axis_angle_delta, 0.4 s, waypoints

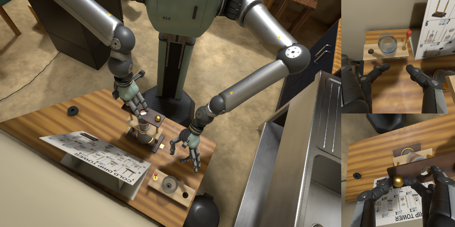R 507 -153 326, 0 0 -100, 49 87 0, 18, tips 0 -19 143, 23 77 145, 0 17 145, -23 78 145. L 655 91 175, 57 -31 -76, -49 -87 -1, 35, tips 0 27 144, 23 -102 129, 0 -26 147, -23 -102 129. Base. Camera 900 13 1039, -46 2 -89, -13 99 9

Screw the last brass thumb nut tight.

right position: 0.0 0.0 0.1; rotation: -0.08 -0.02 -1.00 5.0; gripper: 0.3; thumb: 0.0 3.1 -1.7; index: 0.0 0.0 0.0; middle: 0.0 -4.5 -3.0; ring: 0.0 0.0 0.0
left position: 0.0 0.0 0.0; gripper: 3.6; thumb: 0.0 0.1 0.0; index: 0.0 0.0 0.0; middle: 0.0 0.0 -0.1; ring: 0.0 0.0 0.1
